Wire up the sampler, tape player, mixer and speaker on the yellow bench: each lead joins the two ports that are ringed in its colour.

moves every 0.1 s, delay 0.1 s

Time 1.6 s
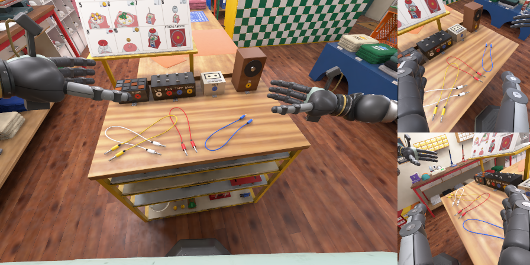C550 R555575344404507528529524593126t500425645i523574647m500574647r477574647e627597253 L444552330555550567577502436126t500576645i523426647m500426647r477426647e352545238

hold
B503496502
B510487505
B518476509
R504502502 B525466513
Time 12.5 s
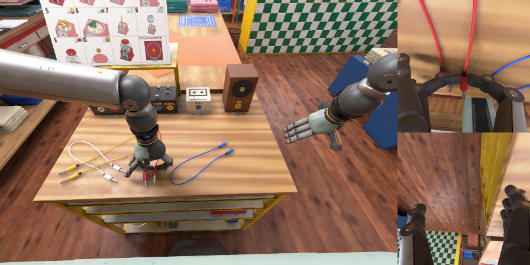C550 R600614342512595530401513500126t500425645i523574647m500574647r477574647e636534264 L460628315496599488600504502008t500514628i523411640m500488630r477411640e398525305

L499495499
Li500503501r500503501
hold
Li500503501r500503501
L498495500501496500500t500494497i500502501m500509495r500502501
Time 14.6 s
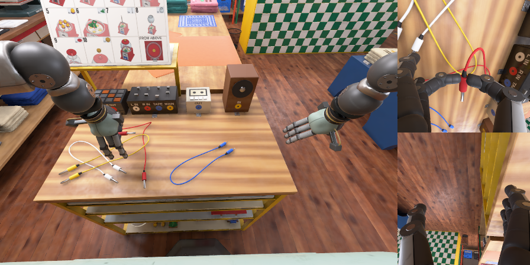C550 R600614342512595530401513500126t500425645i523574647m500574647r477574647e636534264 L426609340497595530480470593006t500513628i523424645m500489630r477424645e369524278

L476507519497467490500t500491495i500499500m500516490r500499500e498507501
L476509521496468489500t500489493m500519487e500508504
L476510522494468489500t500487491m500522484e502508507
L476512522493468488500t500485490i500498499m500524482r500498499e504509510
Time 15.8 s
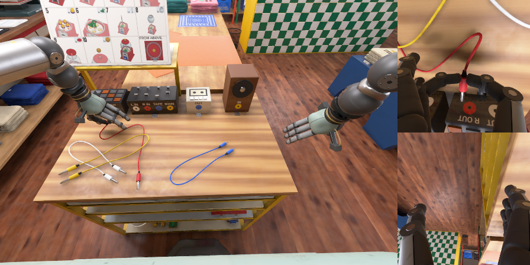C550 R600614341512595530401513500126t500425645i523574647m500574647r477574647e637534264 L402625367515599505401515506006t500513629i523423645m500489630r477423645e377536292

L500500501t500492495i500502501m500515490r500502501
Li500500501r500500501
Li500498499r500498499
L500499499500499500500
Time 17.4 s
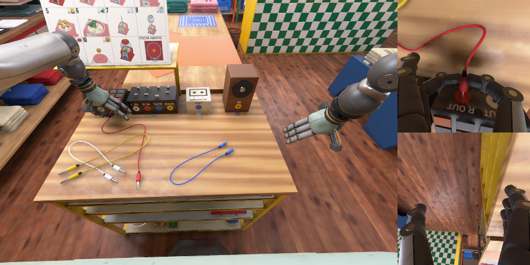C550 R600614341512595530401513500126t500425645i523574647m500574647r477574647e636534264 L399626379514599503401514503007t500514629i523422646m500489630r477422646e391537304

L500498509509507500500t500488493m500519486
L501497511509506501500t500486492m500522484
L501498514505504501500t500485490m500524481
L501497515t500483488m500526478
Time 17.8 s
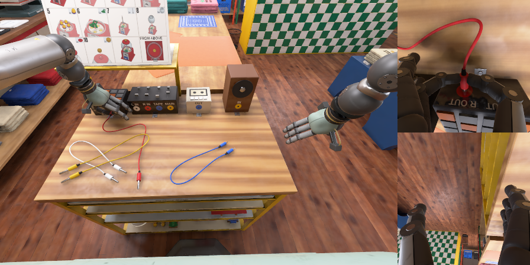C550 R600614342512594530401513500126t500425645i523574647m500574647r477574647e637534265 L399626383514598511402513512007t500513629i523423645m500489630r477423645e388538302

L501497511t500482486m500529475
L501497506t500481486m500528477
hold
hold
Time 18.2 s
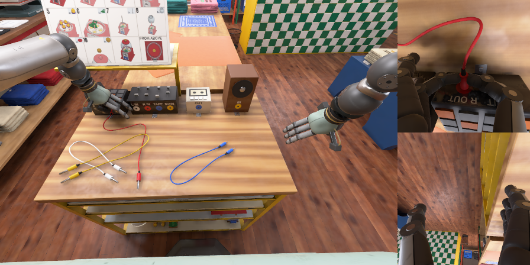C550 R600614342512595530401513500126t500425645i523574647m500574647r477574647e636534265 L399626384514598511402513512007t500513629i523422645m500489630r477422645e390538303

L501497502t500486491m500522485
L501498498t500496498m500507497
L501498497t500501500m500501500
Lm500499500
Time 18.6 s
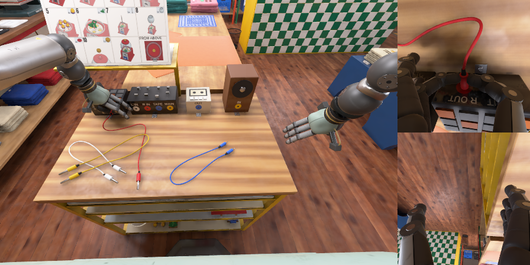C550 R600614342512595530401513500126t500425645i523574647m500574647r477574647e637534264 L399626383514598512402513512008t500514630i523422645m500488631r477422645e388537301

L502499498t500501500
L501498496m500499500
L501494489t500503499i500497499m500496500r500497499e491495492
L501490481501501500500t500507499i500489495m500493500r500489495e485490486
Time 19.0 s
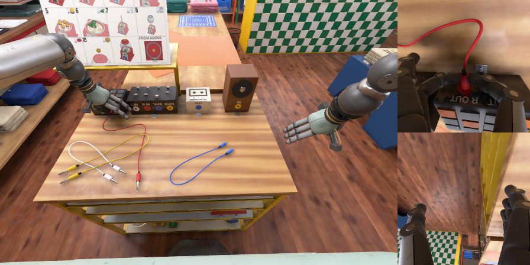C550 R600614341512595530401513500126t500425645i523574647m500574647r477574647e637534263 L400625381514598512402513513011t500516630i523422645m500487631r477422645e385536299

L501484478501504501500t500508499i500483491m500493500r500483491
L501480477502509503500t500505500i500484490r500484490
L505480474506518508500t500502500i500487491r500487491
L508483469509526513500i500490492r500490492
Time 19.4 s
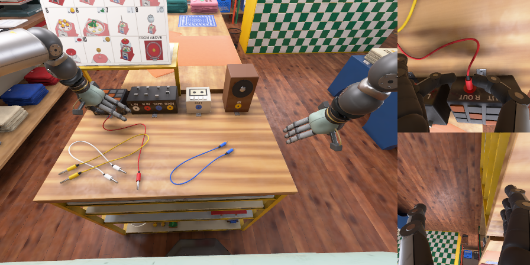C550 R600614341512595530401513500126t500425645i523574647m500574647r477574647e637534264 L401617371510598515404506529024t500522629i523405635m500480631r477405635e377530289

L510487467509529515500
L512491466508530515500
L512495465507531515500i500498498r500498498
L512496465505532514500e489494481
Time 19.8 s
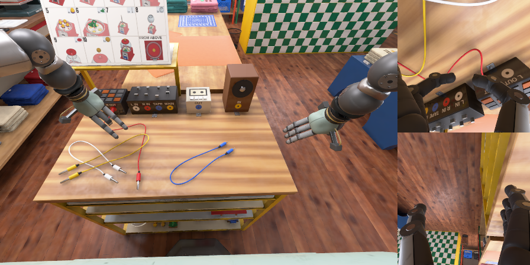C550 R600614342512595530401513500126t500425645i523574647m500574647r477574647e636534264 L406613357497596526429480567024t500522629i523398630m500480631r477398630e368527278

L513498466502532512500
L514499465499533511500
L513501465496533509500
L512501467493532507500
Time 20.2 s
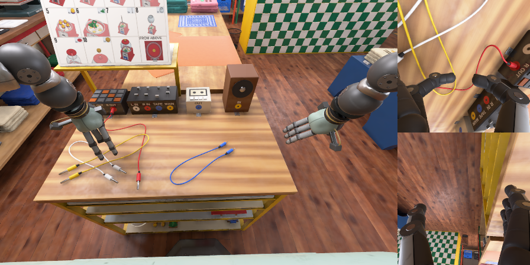C550 R600614342512595530401513500126t500425645i523574647m500574647r477574647e636534264 L412613342495596528474471592024t500522629i523398629m500480631r477398629e365527272

L512503468490532505500
L513505469488532503500e500497500
L512506471487532500500e504495503
L511507473486531499500
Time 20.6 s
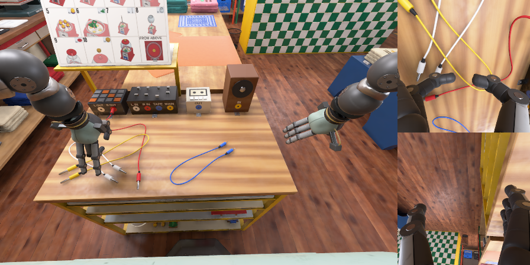C550 R600614342512595530401513500126t500425645i523574647m500574647r477574647e636534264 L417615329501599513523487596024t500522629i523398629m500480631r477398629e365526271

L509509476485529497500
L509512479486527496500
L506513485490521497500
L503511491494515498500
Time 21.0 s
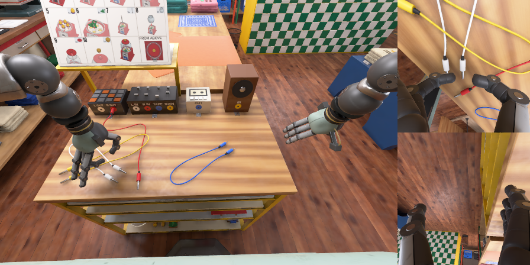C550 R600614342512595530401513500126t500425645i523574647m500574647r477574647e636534264 L421620319506599492559503581024t500522629i523398629m500480631r477398629e367526275

L501506496497508498500
hold
hold
hold
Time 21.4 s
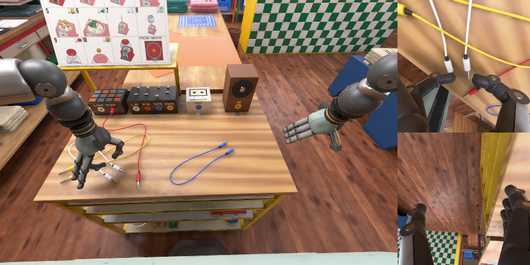C550 R600614342512595530401513500126t500425645i523574647m500574647r477574647e637534264 L421622318507599489564504576024t500522629i523398629m500480631r477398629e368527276

L501511501497499503500
L501522503494499506500
L501523503e517502523
L500518502499500501500
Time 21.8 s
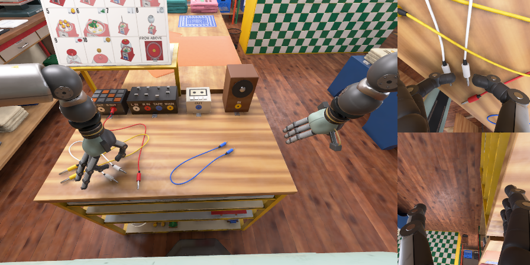C550 R600614342512595530401513500126t500425645i523574647m500574647r477574647e636534264 L422629319502598483563512576024t500522629i523398629m500480631r477398629e373527284

L500515499
L500512498
L499506499
hold
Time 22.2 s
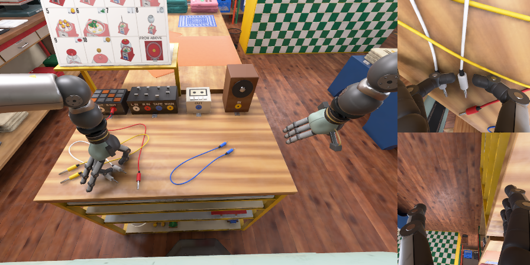C550 R600614342512595530401513500126t500425645i523574647m500574647r477574647e637534264 L422634320502599483564512576024t500522628i523398629m500480631r477398629e373529286

Lt500500501
L499501499
Lt500499501m500502500
Lt500496501m500505500
hold
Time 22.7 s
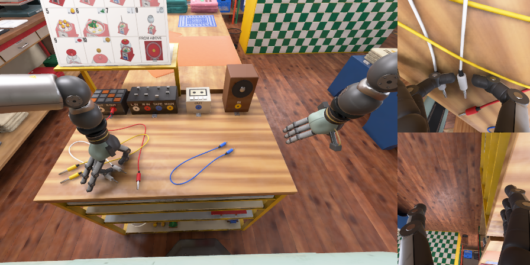C550 R600614342512595530401513500126t500425645i523574647m500574647r477574647e636534264 L422634320502599483564512576023t500521628i523398629m500480631r477398629e373529286

Lt500496501m500505500
Lm500505500
Lt500497501m500505500
Lm500505500
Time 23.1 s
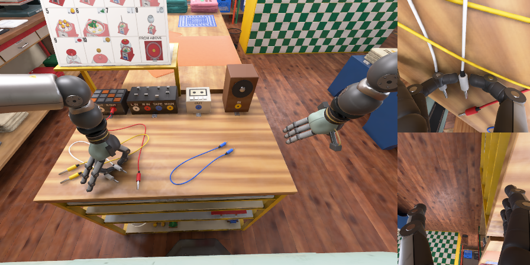C550 R600614342512595530401513500126t500425645i523574647m500574647r477574647e636534264 L422634320502599483564512576013t500517629i523398629m500486631r477398629e373529286

Lt500497500m500500499
Lt500500499i500501501m500504497r500501501
Lt500497498i500504504m500509495r500504504
Lt500495497i500506505m500513493r500506505
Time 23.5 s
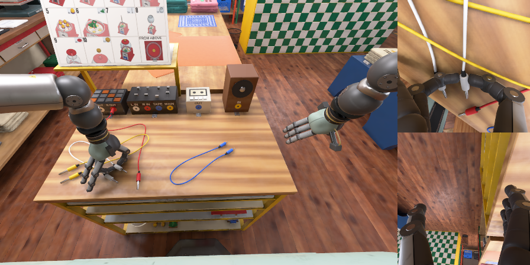C550 R600614342512595530401513500126t500425645i523574647m500574647r477574647e636534264 L422634320502599483564512576010t500516628i523398629m500487630r477398629e373529285

L500497498t500495497i500506505m500511494r500506505
L500493498t500493497i500506505m500511495r500506505
L499489499i500506505r500506505
L499487499i500507505r500507505
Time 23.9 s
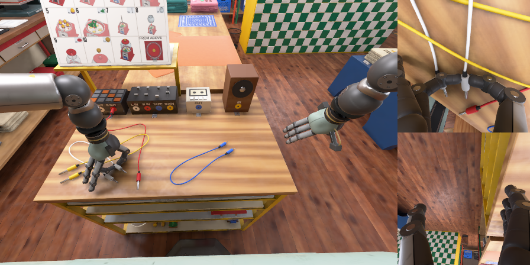C550 R600614342512595530401513500126t500425645i523574647m500574647r477574647e636534264 L422633319502599483564512576008t500515628i523404635m500490630r477404635e373528285

L500486499t500492496m500511494
L500487499
L500492499i500505503r500505503
Li500505503r500505503
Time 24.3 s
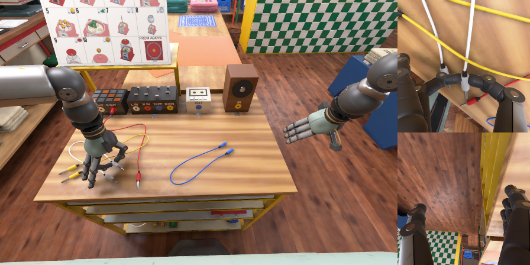C550 R600614342512595530401513500126t500425645i523574647m500574647r477574647e636534264 L422627319502599483563512576007t500515628i523411640m500490630r477411640e372526283

hold
Li500504502r500504502
L499498499500499500500t500490495i500502501m500515492r500502501
L497491501503494501500t500485490m500523484
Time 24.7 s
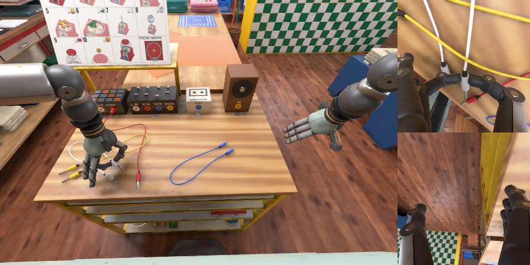C550 R600614342512595530401513500126t500425645i523574647m500574647r477574647e636534264 L422627319502599483563512576007t500515628i523416643m500490630r477416643e372526283

L495483504507487501500t500481487i500502501m500528479r500502501
L491478507512480501500m500528478
L486475511515474502500t500481487
L484477515516472502500t500482488i500502501m500527479r500502501e485499475
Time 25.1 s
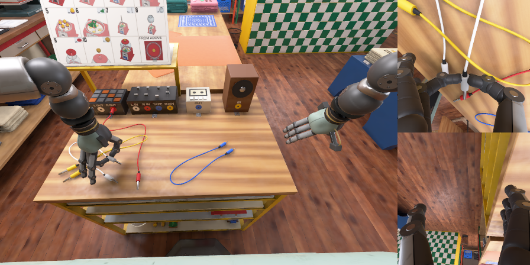C550 R600614342512595530401513500126t500425645i523574647m500574647r477574647e636534264 L419620323503600497543502590006t500514628i523418643m500490630r477418643e366526274

L482480518517470502500t500481486i500502501m500529476r500502501e489499479
L481483519516468501500
L481486520513468499500r500502501
L480490522510468497500t500481487i500501500
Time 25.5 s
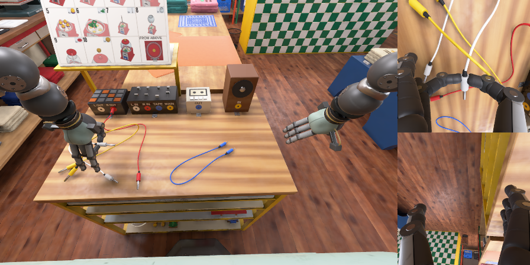C550 R600614342512595530401513500126t500425645i523574647m500574647r477574647e636534264 L411611332497598521498479598006t500514628i523419644m500490630r477419644e362527266

L479494523508467495500
L479499524505467492500e501501503
L478503525502467489500i500502501m500530476
L478507526499467487500
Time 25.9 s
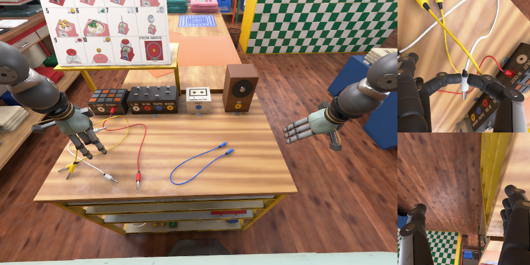C550 R600614342512595530401513500126t500425645i523574647m500574647r477574647e637534264 L401610343493596527449473582006t500514629i523421644m500490630r477420645e362528267

L480511526496468484500
L482514527493470481500
L482517526491473480500
L483519527490474479500
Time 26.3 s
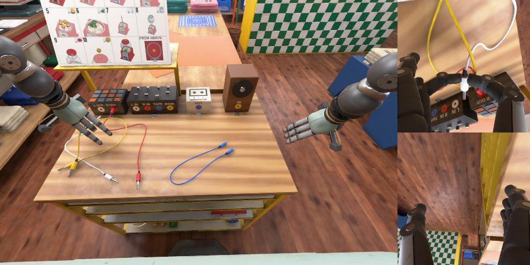C550 R600614342512595530401513500126t500425645i523574647m500574647r477574647e637534264 L393616354507598519413497549006t500514629i523422645m500490631r477421645e365532274

L486519527490476480500
L490516523491481484500
L493512518494486489500
L496507512497491494500m500528478r500501500
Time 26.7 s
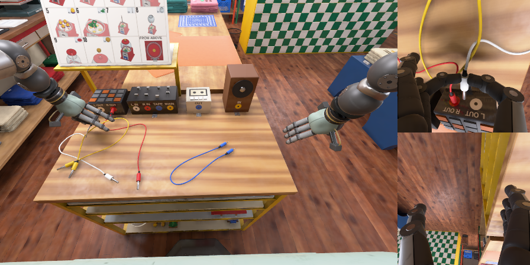C550 R600614342512595530401513500126t500425645i523574647m500574647r477574647e637534264 L388624365528595510405526517006t500514629i523422645m500490631r477421645e372537285

L498504507499495497500t500485491i500503501m500524483r500502501
L499501503t500488493i500504501m500520488r500504501
Lt500490495i500503501m500516491
Li500501500m500516490r500502500
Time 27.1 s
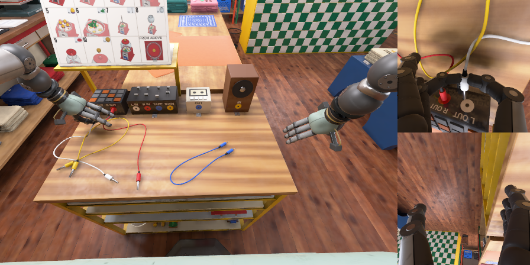C550 R600614341512595530401513500126t500425645i523574647m500574647r477574647e637534264 L387626368532594510405531510006t500514629i523425646m500490631r477423646e373538288

Lt500490494i500498499
hold
Li500497499r500498500
L501499499
hold
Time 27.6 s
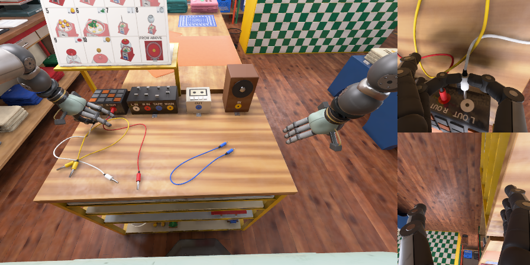C550 R600614342512595530401513500126t500425645i523574647m500574647r477574647e637534264 L387626368532594510405531510006t500514629i523423645m500490631r477423645e373538288

hold
hold
L499499505498497500500
L498499512496495500500
L499500514
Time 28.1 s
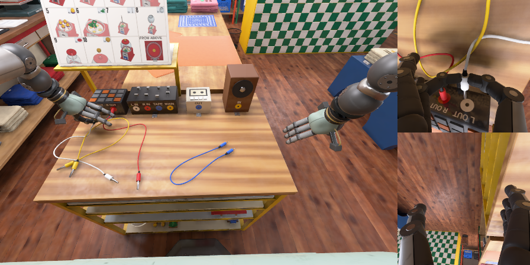C550 R600614342512595530401513500126t500425645i523574647m500574647r477574647e637534264 L386626370531595509405531507006t500514629i523422645m500490631r477423646e377539292

L500500512
L500499509
L500499509
L499499509
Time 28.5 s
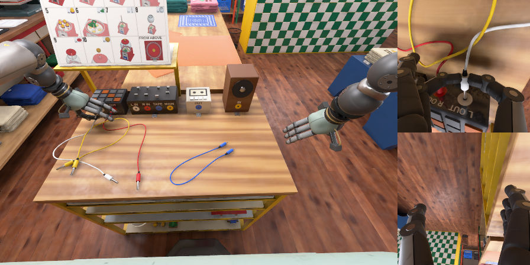C550 R600614341512595530401513500126t500425645i523574647m500574647r477574647e637534264 L386626375531595508405531505006t500514629i523422645m500490631r477423646e384539298

L500499509
L500499509503501500500
L500499509508502501500t500488492m500519487r500500499
L500499506511503501500t500486491m500522485
